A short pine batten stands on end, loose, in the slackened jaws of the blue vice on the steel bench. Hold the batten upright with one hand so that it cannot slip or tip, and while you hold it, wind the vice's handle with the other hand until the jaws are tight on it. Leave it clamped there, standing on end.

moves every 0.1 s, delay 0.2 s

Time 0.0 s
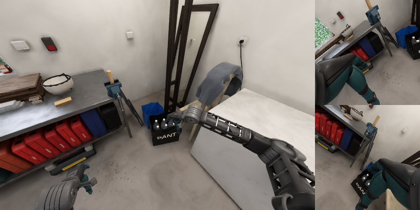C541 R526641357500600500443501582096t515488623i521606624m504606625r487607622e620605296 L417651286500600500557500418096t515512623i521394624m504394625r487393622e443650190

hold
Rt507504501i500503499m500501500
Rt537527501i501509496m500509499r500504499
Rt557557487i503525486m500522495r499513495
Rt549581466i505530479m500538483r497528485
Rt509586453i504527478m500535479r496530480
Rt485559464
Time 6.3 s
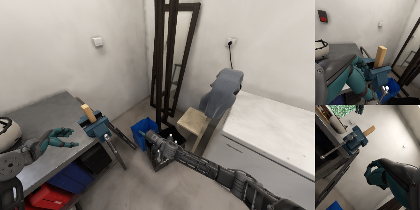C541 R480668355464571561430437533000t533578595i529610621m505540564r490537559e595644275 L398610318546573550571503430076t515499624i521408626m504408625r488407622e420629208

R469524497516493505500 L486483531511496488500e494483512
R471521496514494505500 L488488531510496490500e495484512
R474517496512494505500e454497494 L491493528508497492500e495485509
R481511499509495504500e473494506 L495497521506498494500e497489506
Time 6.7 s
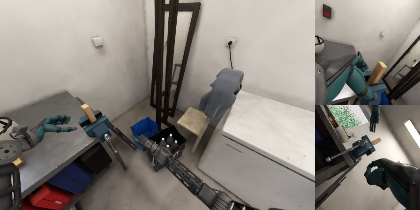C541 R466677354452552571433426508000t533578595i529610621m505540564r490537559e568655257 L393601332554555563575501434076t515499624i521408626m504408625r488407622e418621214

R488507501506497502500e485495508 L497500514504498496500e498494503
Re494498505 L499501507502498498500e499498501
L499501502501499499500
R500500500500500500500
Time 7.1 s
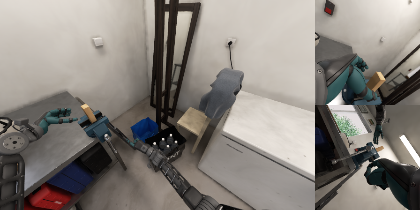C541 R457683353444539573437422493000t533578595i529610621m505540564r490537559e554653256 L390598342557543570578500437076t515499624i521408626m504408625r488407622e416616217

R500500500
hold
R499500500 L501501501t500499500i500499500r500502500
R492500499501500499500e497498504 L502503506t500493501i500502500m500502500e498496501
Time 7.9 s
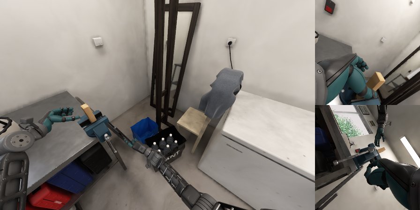C541 R453683353444537574437423491000t533578595i529610621m505540564r490537559e552652258 L390600345557542571578500438070t515494625i521410626m504410625r488409622e415614218

R472498499503500497500e481490512 L511510518500499500500t500496500i500504500m500505500r500504500
R480499499e487492509 L510507513t500501500i500499500m500501500
R487499500501499499500 L507506509t500504500i500501500m500502500
R493500500 L504503504m500501500
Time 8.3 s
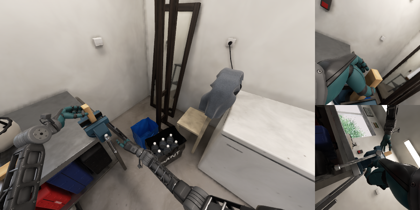C541 R439682352446535576434426487000t533578595i529610621m505540564r490537559e543648263 L395605355557542571578500438055t515486624i521416626m504415625r488414622e418610223

R498500499500500499500 L501500501i500502500
hold
Lt500495500i500505500m500505500r500505500
R500500501
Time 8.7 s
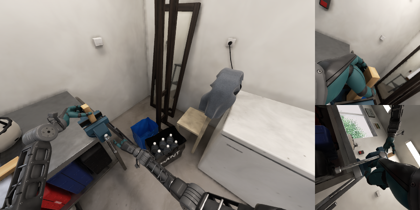C541 R435682352446535576433427486000t533578595i529610621m505540564r490537559e540647265 L397606357556542571578500438058t515489624i521417626m504416625r488416622e419609225

Lt500495500m500505500r500505500
Lt500496500i500505500m500505500r500505500
Lt500496500i500505500m500505500r500505500
Lt500496500i500506500m500505500r500505500
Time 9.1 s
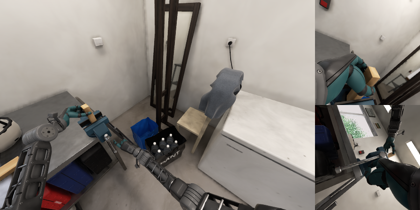C541 R436682352446536576433427486000t533578595i529610621m505540564r490537559e540647265 L397606357556542571578500438049t515485624i521421626m504421625r488420622e419609225

Lt500496500i500506500m500505500r500505500
Lt500496500i500501500m500505500r500505500
Lt500501500i500502500m499500500r500506500
Lt500490498i500507498m500502499r500502500
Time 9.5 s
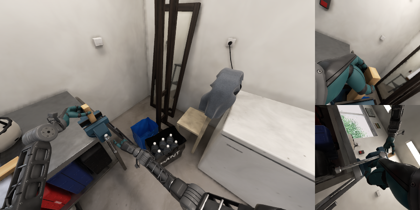C541 R435682352446536576433427486000t533578595i529610621m505540564r490537559e540647265 L397606357556542571579500438039t515481624i521427626m504427625r488427622e419609225

Lt501478495i500513497m500505498r500503499
Lt502470492i499516496m500508498r500505499
R499501498 Lt502472492m500507498r500505499
R490502487502500499500e496500495 Lt503472492i499517496m500509498
R481504477503500498500e493500492 Li500518495
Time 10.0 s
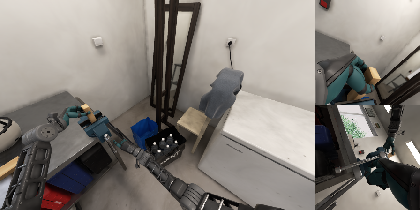C541 R435682352446536576433427486000t533578595i529610621m505540564r490537559e540647265 L397606357556542571578500438035t515478624i521429625m504428625r487428622e419609225

R485503481502500498500e494500494
hold
Ri503502499
Ri503503499
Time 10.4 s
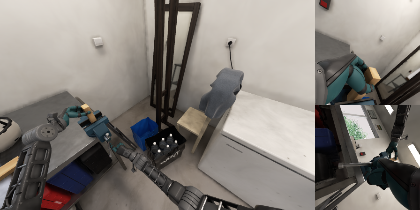C541 R430683345447534577431429484000t533578595i527608622m505540564r490537559e538647263 L397606357556542571578500438035t515479624i521430625m504429625r487429622e419609225

R498500498
R494498492501500499500i503504499
R488494485503500498500e500502493
R480484475504500496500i503504498e502504489 L499501500
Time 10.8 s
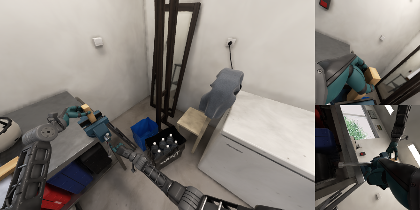C541 R430683345447534577431429484000t533578595i527608622m505540564r490537559e538647262 L397606357556542571578500438035t515479624i521430625m504429625r487429622e419609225

R476473469505500495500i504504498e502505484
R477460471505500496500i503504498e503505485
R482452478505500497500e505505490
R491446490i501506497e507504497
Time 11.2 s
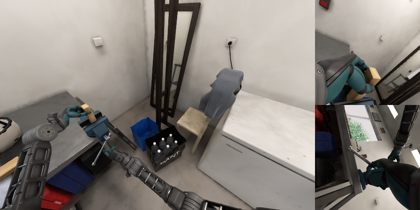C541 R423675335449533579427435480000t533578595i530607623m505540564r490537559e539648258 L397606357556542571578500438035t515479624i521430625m504429625r487429622e419609225

R499444501e507502503 L499500501
R508447513i500508496
R516454522i499508497
R524464531i496506498
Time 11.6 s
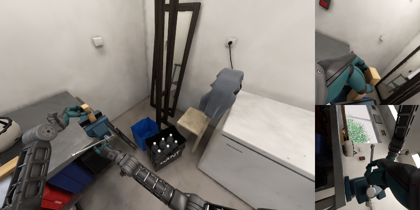C541 R420653332449531580425437478000t533578595i533608622m505540564r490537559e542650256 L397606358556542571578500438035t516479624i521430625m504429625r487429622e419609225

R529476537i495505498
R532491541i494503499 L500500501
R533505541i495499501
R531520539i495496502
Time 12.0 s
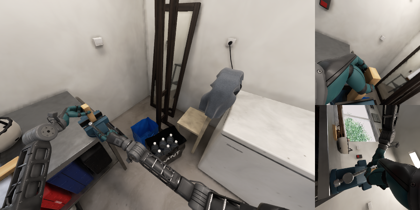C541 R430640346449531580426437477000t533578595i532616618m505540564r490537559e549649266 L396606358556542571579500438035t516479624i521430625m504429625r487429622e419608225

R527533534i495494503 L500500500
R520544525i497494503
R513551515i499494503 L500500500
R503553503i500496502
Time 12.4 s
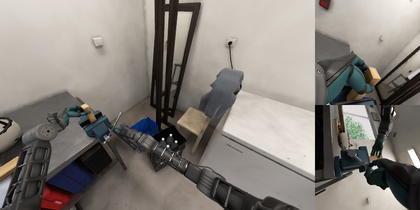C541 R442649361449531580426436477000t533578595i527616618m505540564r490537559e561645280 L396606358556542571578500438035t516479624i521430625m504429625r487429622e419608225

R494553493i500495502 L500500500
R485547482i501495502
R478539473 L499500500
R472528465i502496501
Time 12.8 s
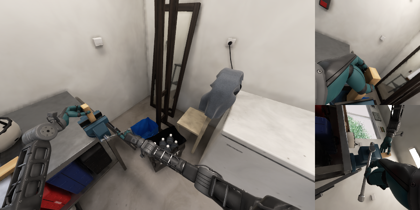C541 R442671361449531580426436478000t533578595i525612621m505540564r490537559e558644282 L396606358556542571578500438035t515479624i521430625m504429625r487429622e419608226

R469516461 L500500500t502471491i499517495r501505498
R467501460i503500500 L500500500
R467487462i504503500e485505478
R470473466i504505499e493505482
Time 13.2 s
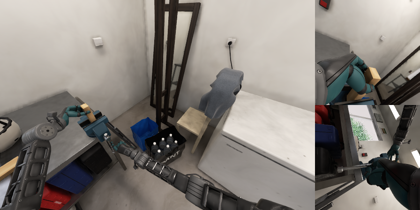C541 R431681346449531580426436478000t533578595i524605623m505540564r490537559e546645273 L396606358556542571578500438035t515479624i521430625m504429625r488429622e419608226

R474461472i505503499e496505484 L499500500
R481451481i505504498 Lr500504499
R488445490i504506498 L499501500
R496442499i502509497
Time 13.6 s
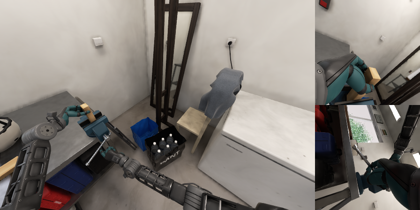C541 R420670333449531580426437478000t533578595i529601624m505540564r490537559e542648265 L396606358556542571578500438035t515479624i521430625m504429625r488429621e419607226

R502442507500500501500i501510497 L499500501
R509445515i498509497
R514450520i497508497
R520456527i496508496e509498520
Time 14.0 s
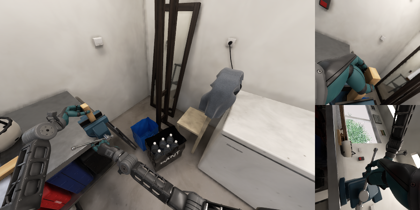C541 R419647333449531580426437477000t533578595i534606623m505540564r490537559e541649257 L395606358556542571578500438035t515479624i521430625m504429625r488428621e420607226

R524464533i496507497e519496535
R529474538i497503499 L500500501
R531484540i496499500
R532495540i496498501
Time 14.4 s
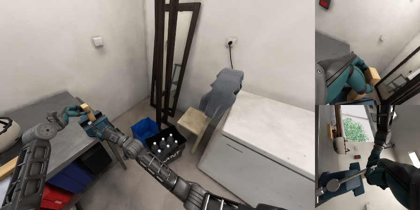C541 R427629345449531580426437477000t533578595i532617618m505540564r490537559e544648265 L395606358556542571579500438035t515479624i521430625m503429625r488428621e420607226

R532504541i496496502 L500500501
R531515540i497496502
R529523537i498495502
R525533531i499497501
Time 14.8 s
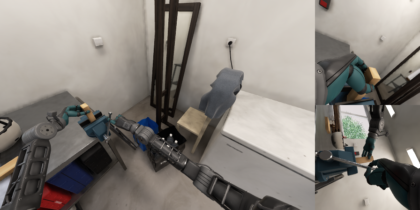C541 R441628363449531580426437478000t533578595i528616619m505540564r490537559e557644282 L395606359556542571579500438035t515478624i521430625m503429625r488428621e420607227

R521539526i500497501
R516540519
R511536513
R507531507i501497502
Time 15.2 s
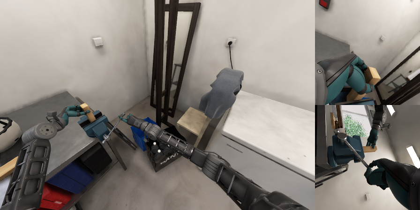C541 R451642376449531580426436478000t533578595i527613620m505540564r490537559e569636294 L395606359556542571579500438034t515478624i521429625m503429625r488428621e420606227

R504526504
R503523502
R502521501
R502518500i505488506
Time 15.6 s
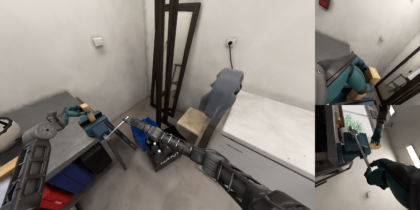C541 R453653379448530580427435478000t533578595i525619618m505540564r490537559e569633297 L395606359556542571579500438034t515478624i521429625m503429625r488428621e420606227

Ri507485507
Ri507479509
R501511499i508481508
Ri508476509
R502513499i509478509
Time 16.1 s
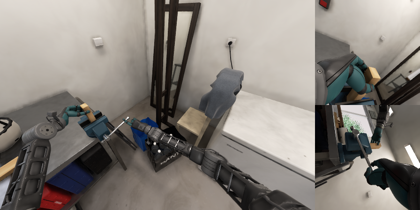C541 R454655380447529580429434478000t533578595i523622616m505540564r490537559e567633297 L395606359556542571578500438034t515478624i521429625m503429625r488428621e420607226

R502516499i508476509 Lt501479495i500513497m501507498r500503499
R502520499i508475508 Lt500493498i500505499m500502499r500501500
R502523499i508474509 Lt500501500i500499500m500499500r500499500
R502526498i509473509 Lt500503500i500497500m500497500r500497500
R502528498i509471509 Lt500504500i500495500m500495500r500495500
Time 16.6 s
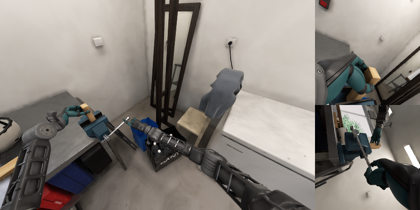C541 R453656380447529580430433477000t533578595i525619617m505540564r490537559e567633297 L395606359556542571578500438035t515479624i521429626m504428625r487428621e420607226

R502528498i510469510 Lt500516500i500484500m500484500r500484500
R502520497i507471507 L500502497t500517500i500483500m500484500r500484500
R503505497i506472506 L497499495t500512500i500488500
R503494498 L494497490
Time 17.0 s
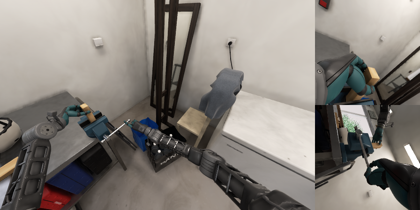C541 R453660380447529580430432478000t533578595i527613620m505540564r490537559e565633296 L395606359556542571578500438050t515485624i521421626m503420626r487420622e420607226

R503482495i504477504 L490493483
R506474489i502480503 L487490478
R513475479i500489501 L485487473i500501500m501500500
R519481470i499505500 L483485469
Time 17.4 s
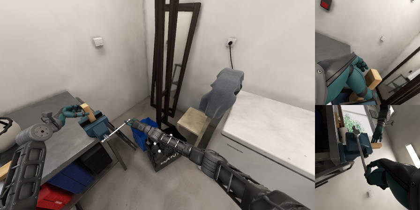C541 R454655379449531580427435479000t533578595i534594625m505540564r490537559e568634296 L392604355556542571579500438074t515497624i521409626m503409625r487409621e418608224

R525490464i497515498 L484484466
R530495464t500501499i497516497 L487484466
R531499467i496512498 L491487469
R529501471i497510497 L494489473
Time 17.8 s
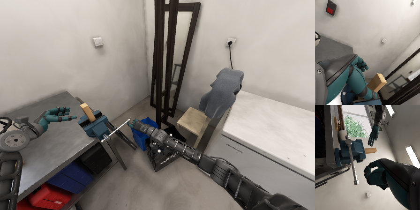C541 R461647367449532580426436478000t533577595i533593626m505540564r490537559e580641287 L385597342556542571579500438073t515498624i521410626m504409625r487409621e411612215

R522502478i498507498 L496492479
R515501485 L498495486
R507500493 L499497494
R502500498
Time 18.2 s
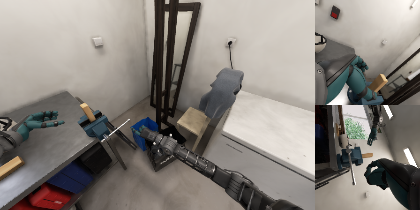C541 R474647355449532580426437478000t533578595i529608622m505540564r490537559e593645275 L383592330556542571579500438073t515498624i521410626m504409625r487409621e407614206

hold
hold
hold
hold
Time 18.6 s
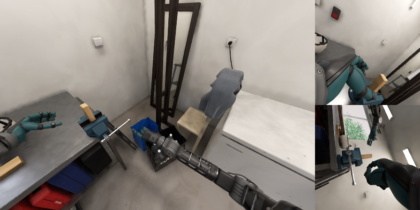C541 R476647353449531580426436478000t533578595i529610622m505540564r490537559e595645273 L382591328556542571579500438073t515498624i521410626m504409625r487409621e406615205

hold
hold
hold
hold
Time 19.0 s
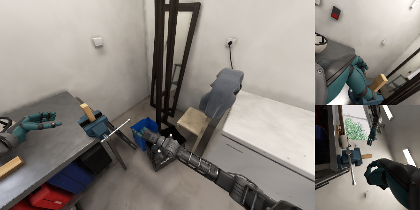C541 R476647353449531580426436478000t533578595i529610622m505540564r490537559e595645273 L382592328556542571578500438073t515498624i521410626m504409625r487409621e406615205

hold
hold
hold
hold
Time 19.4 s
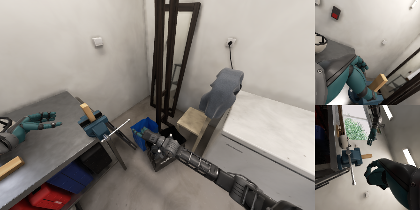C541 R476647353449531580426436478000t533578595i529610622m505540564r490537559e595645273 L382592328556542571578500438073t515498624i521410626m504409625r487409621e406615205

done
